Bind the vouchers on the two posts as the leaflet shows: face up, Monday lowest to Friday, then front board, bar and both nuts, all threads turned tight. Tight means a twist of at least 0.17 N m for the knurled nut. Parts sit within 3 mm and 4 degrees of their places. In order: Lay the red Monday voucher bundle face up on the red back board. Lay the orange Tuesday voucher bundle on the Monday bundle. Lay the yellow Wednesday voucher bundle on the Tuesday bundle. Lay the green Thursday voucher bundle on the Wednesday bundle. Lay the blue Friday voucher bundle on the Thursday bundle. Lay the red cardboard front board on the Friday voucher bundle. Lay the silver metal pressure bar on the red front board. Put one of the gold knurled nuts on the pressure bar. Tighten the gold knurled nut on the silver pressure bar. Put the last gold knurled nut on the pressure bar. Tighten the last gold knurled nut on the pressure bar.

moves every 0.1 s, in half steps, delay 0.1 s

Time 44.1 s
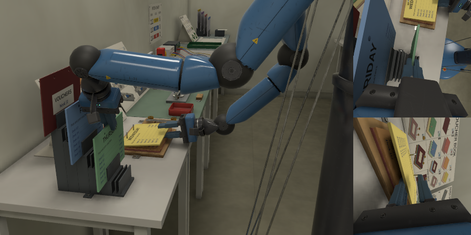C520 R485623551403517518483402503029e594553539 L455590478509586551598500482004e529540438

hold
R501500499
R507500499 L501488499
R514500497 L501472501
R528498495500500503500 L503452506500500497500
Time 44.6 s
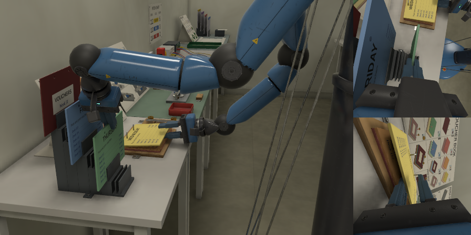C520 R485623551403517518483402503029e595553539 L456588477509586551598500482004e530540438

R538492491501498504500 L507442513500498492500
R540484484501494510500 L514448529500496483500
R540474478500492517500 L523460544500492472500
R534464475500490525500 L527472557501490466500
